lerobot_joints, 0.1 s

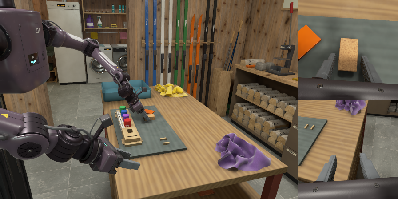R joints 7 94 -46 121 2 -3 -106, 485 -292 1034, 71 42 -57, 50 -86 0, 45. L joints 61 56 -96 95 -28 -40 -62, 562 285 893, 57 11 -82, 18 -98 0, 50. Torso joints 856. Base. Camera 505 -786 1414, 6 93 -36, 100 -6 1
{"right_j1.pos": 6.6, "right_j2.pos": 94.4, "right_j3.pos": -45.8, "right_j4.pos": 120.5, "right_j5.pos": 1.7, "right_j6.pos": -2.9, "right_j7.pos": -105.8, "right_grip.pos": 41, "left_j1.pos": 60.6, "left_j2.pos": 56.4, "left_j3.pos": -95.9, "left_j4.pos": 94.9, "left_j5.pos": -27.9, "left_j6.pos": -40.1, "left_j7.pos": -61.8, "left_grip.pos": 45, "t1.pos": 856.5, "forward.pos": 0.0, "left.pos": 0.0, "turn_left.pos": 0.0}

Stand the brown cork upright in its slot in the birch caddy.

{"right_j1.pos": 6.6, "right_j2.pos": 94.5, "right_j3.pos": -45.8, "right_j4.pos": 120.6, "right_j5.pos": 1.7, "right_j6.pos": -2.9, "right_j7.pos": -105.8, "right_grip.pos": 41, "left_j1.pos": 60.7, "left_j2.pos": 56.4, "left_j3.pos": -95.8, "left_j4.pos": 95.0, "left_j5.pos": -28.2, "left_j6.pos": -40.0, "left_j7.pos": -61.7, "left_grip.pos": 9, "t1.pos": 856.5, "forward.pos": 0.0, "left.pos": 0.0, "turn_left.pos": 0.0}
